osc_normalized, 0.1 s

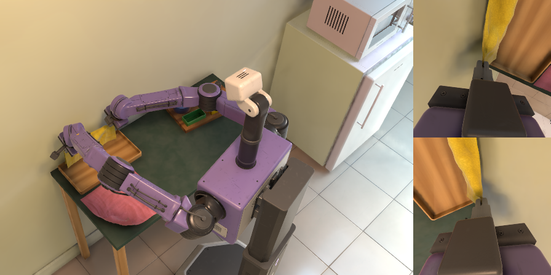R 685 -13 138, 47 -10 -88, 86 -17 48, 2. L 728 194 137, 47 -10 -88, -86 17 -48, 3. Base. Camera -311 875 1672, 32 -54 -78, -81 -58 7

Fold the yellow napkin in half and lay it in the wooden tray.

[-0.056, 0.011, -0.062, 0.010, 0.030, 0.000, 1.00, -0.056, 0.013, -0.060, 0.008, 0.022, 0.000, 0.91, 0.000, 0.000, 0.000]
